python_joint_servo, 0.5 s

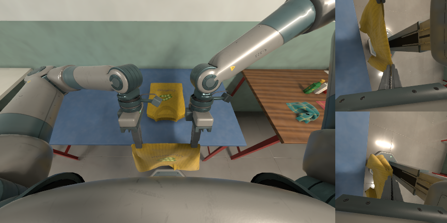R joints 117 24 -121 141 -60 54 4, 269 -105 278, -41 -1 -91, -91 0 41, 2. L joints 76 31 -75 142 111 -95 24, 266 113 279, -42 0 -91, -91 -2 42, 4. Torso joints 807. Base. Head 0 56. Camera 127 0 720, 56 0 -83, 0 -100 0
right.servo_j([2.036, 0.413, -2.119, 2.457, -1.051, 0.945, 0.066])
right.gripper.move(0.002)
left.servo_j([1.319, 0.545, -1.314, 2.476, 1.935, -1.659, 0.413])
left.gripper.move(0.004)
torso.move(0.807)
base.move(0.000, 0.000, 0.000)
head.move(0.001, 0.978)

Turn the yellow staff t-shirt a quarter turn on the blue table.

right.servo_j([1.876, 0.359, -2.253, 2.396, -1.251, 0.854, 0.088])
right.gripper.move(0.000)
left.servo_j([1.155, 0.587, -1.421, 2.421, 1.713, -1.650, 0.285])
left.gripper.move(0.001)
head.move(0.003, 0.978)
